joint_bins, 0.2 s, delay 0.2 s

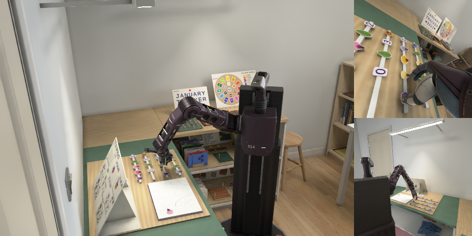R joints 131 29 129 106 -10 42 -44, 194 -503 866, 4 -5 -100, -100 5 -4, 44, tips 12 11 105, 20 67 105, 5 68 105, -8 34 55, -18 33 50. Torso joints 592. Base. Camera 1697 -6 1819, -89 -24 -39, -25 97 -3

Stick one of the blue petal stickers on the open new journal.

138 129 107 141 98 89 98 138 128 128 128 128 128 128 128 128 128 128 128 128 128 128 128 128 128 128 128
